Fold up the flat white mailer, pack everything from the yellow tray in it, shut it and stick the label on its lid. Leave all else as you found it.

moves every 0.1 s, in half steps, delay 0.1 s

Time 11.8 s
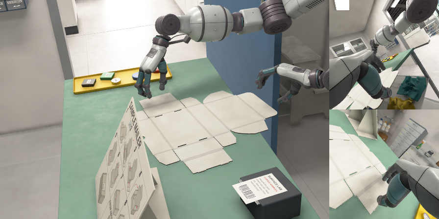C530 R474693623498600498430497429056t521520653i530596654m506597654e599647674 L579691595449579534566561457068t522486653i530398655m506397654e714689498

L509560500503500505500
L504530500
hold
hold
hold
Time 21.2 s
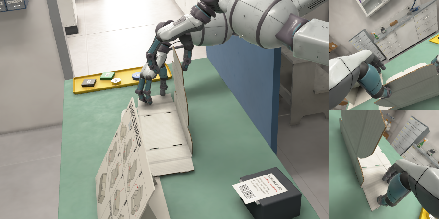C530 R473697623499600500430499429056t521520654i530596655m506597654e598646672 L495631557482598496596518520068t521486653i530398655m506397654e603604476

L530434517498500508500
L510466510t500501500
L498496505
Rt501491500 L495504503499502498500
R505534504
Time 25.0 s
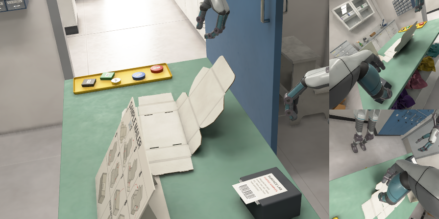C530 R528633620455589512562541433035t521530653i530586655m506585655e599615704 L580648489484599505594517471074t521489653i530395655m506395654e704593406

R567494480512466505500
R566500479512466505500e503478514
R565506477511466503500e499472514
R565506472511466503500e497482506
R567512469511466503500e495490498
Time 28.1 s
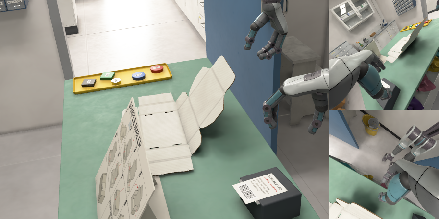C530 R557643585441580491580559512035t521530653i530586655m506585655e575605689 L558648478484599505593517469074t521489653i530395655m506395654e680592393

B546516492
R507498505500500500500 B535512494
R507498505 B521508496
hold
hold
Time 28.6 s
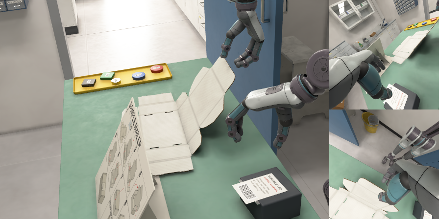C530 R542643577442581493580559511035t521530653i530586655m506585655e562605681 L541649470485599506593517467074t521489653i530395655m506395654e662592383

hold
hold
hold
hold
hold
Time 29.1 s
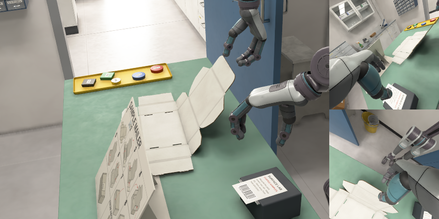C530 R543643578441581492580559511035t521530653i530586655m506585655e563605682 L543648471484599506593517467074t521489653i530395655m506395654e663592383

hold
hold
hold
R487516501t500503500i500497500m500498500
R472530500t500505499i500497499
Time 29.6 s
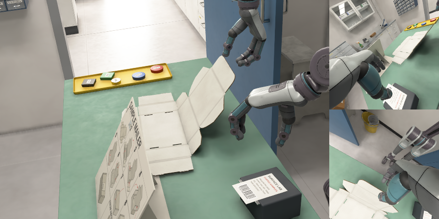C530 R542644578441581492580559511034t522531653i530585655m506585654e563605682 L543648471484599506593517467074t521489653i530395655m506395654e663592383

R469536502t500501500i500499500m500499500
R470534501499500503500t500503500i500497500m500496500
R471532502m500495500
R474530503t500503500i500495500m500495500
R485520502498502501500t500501500i500499500m500499500
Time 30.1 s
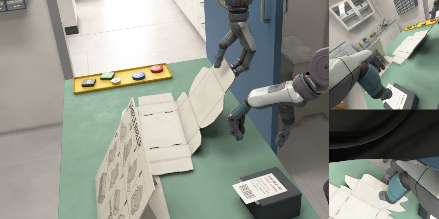C530 R534653579441580492579560511024t522535653i530580654m506579655e564609682 L543648471484599506593517467074t521489653i530395655m506395654e663592383

Rt500508498i500495499m500498499
R500500500t499500500i500499500m500499500
Rt500501500i500498500m500498500
Rt500501501i500497500m500496500
Ri500496500m500495500
Rt500503500i500496500m500495500
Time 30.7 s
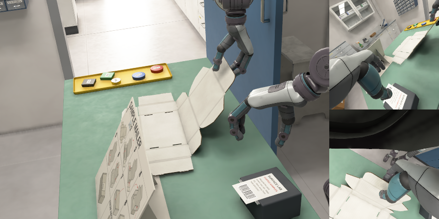C530 R534654579440580493579560509016t522539653i530575654m506575654e565609682 L543648471484599506593517467074t521489653i530395655m506395654e663592383

Rt500504500i500496500m500495500
Ri500496500m500495500
Rt500503500i500496500m500495500
Rt500504500i500496500m500495500
Ri500496500m500496500
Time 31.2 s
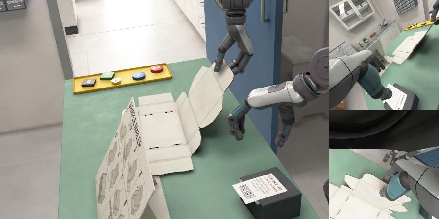C530 R534654579440580493579560509004t522544653i530569654m506568655e565609682 L543648471484599506593517467074t521489653i530395655m506395654e663592383

Rt500504500i500496500m500499500
Rt500507497i500496498m500497498
Rt502517494i499491496m500494497
Rt503524490i499486493m501491495
hold
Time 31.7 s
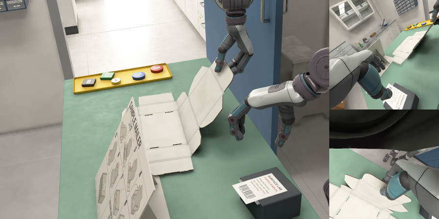C530 R534654579440580492579560510000t522548652i529565653m506566654e565609682 L543648471484599506593517467074t521489653i530395655m506395654e663592383

Ri500486494m501491496
Rm500491496
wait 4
R524496514
R547494531500504500500
R558496534500508500500
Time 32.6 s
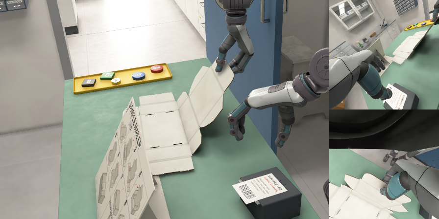C530 R537654581440580493579560509000t522548652i530565654m506565654e568608686 L543648471484599506593517467074t521489653i530395655m506395654e663592383

R555498524500510500500
R546500499500520500500
R535500476500532500500
R526502465500536500500
R520500463501536497500
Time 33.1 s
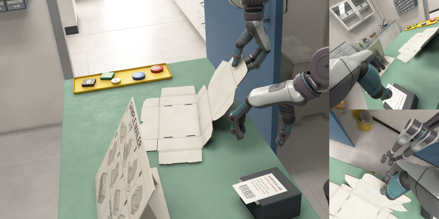C530 R550653582440580504579561494000t522548652i530565654m506565654e567611684 L543648471484599506593517467074t521489653i530395655m506395654e663592383

R508500457500536496500
R495500450498536497500e454506443
R482500444498536497500e452488444
R475498443497536495500e460496445
R468498444497534495500
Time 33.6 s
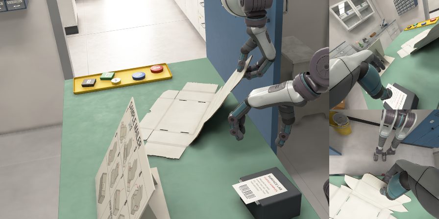C530 R549653570447581524574558467000t522548652i530565654m506565654e556613668 L543648471484599506593517467074t521489653i530395655m506395654e663592383

R466502448497534495500
R461498451495536496500
R458498455494536497500
R456500458495534498500
R452500460496534498500
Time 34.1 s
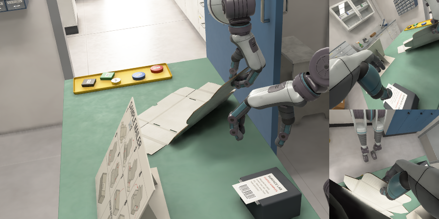C530 R540653557461584537561553442000t522548652i530565654m506565654e549617655 L543648471484599506593517467074t521489653i530395655m506395654e663592383

R446500462496534498500
R443498464494534497500
R440498467492534498500
R438500471493536499500
R435500475493536499500
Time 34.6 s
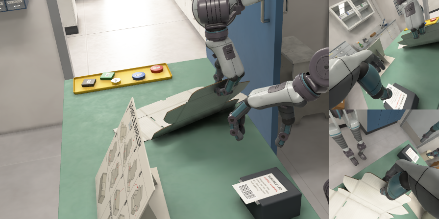C530 R525653547478587544541549423000t522548652i530565654m506566654e546618646 L543648471484599506593517467074t521489653i530395655m506395654e663592383

R433500478492534498500t502522492m501490495
R431500484493534499500
R429500488491534500500
R427500493491534500500
R428500499492534502500
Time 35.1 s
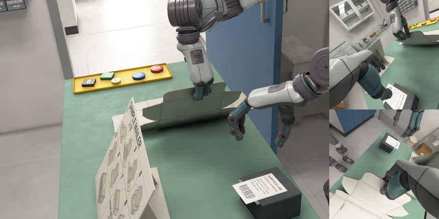C530 R507653542495590543514543411000t522548652i530566654m507566654e544618641 L543648471484599506593517467074t521489653i530395655m506395654e663592383

R429500504492534502500
R428500506492536502500e496492500
R427500509493536504500
R426500512495534503500
R427500514497534502500
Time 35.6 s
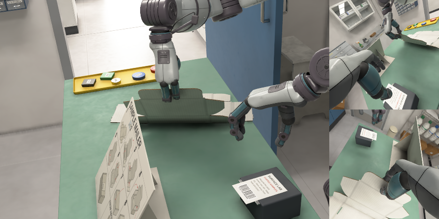C530 R489653543508593537483538409000t522548652i530566654m507566655e542616639 L543648471484599506593517467074t521489653i530395655m506395654e663592383

R427500516498536504500
R429502522498536504500e499504489
R431500525498536504500e500504491
R433502529498536504500
R436500534498534504500
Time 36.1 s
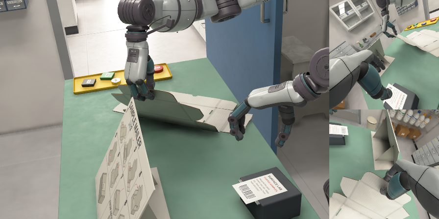C530 R470653547519593530453536419000t522548652i530566654m507566655e541616635 L543648471484599506593517467074t521489653i530395655m506395654e663592383

R438502537500534504500
R438500537500536504500
R436500529499536503500
R435500523499536503500
R437500519499536503500
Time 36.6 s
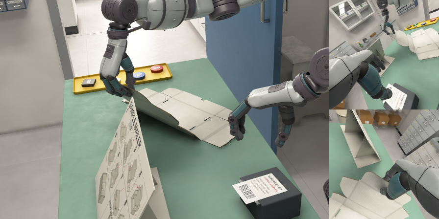C530 R453653555528594522429535439000t522548652i530566654m507566655e539613632 L543648471484599506593517467074t521489653i530395655m506395654e663592383

R440500520502536503500
R441500522502534503500
R443500521499534503500
R440502520499536503500
R443504516502534503500
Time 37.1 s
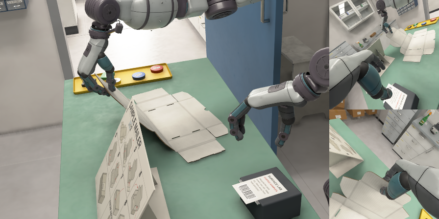C530 R437653560533594511413535466000t522548652i530566654m507566655e536608623 L543648471484599506593517467074t521489653i530395655m506395654e663592383

R464504509502520503500
hold
R498500501
hold
hold
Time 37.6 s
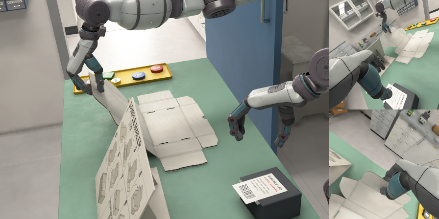C530 R431654561534594508409535478000t522548652i530566654m507566655e535606620 L543648471484599506593517467074t521489653i530395655m506395654e663592383

R507502496500494500500
R515502489500488500500t502521492m500489494
R519502485500486500500
R519500485500488500500t502516494i499489495m500492495
R511500491500492500500t501505499i500496499m501497499
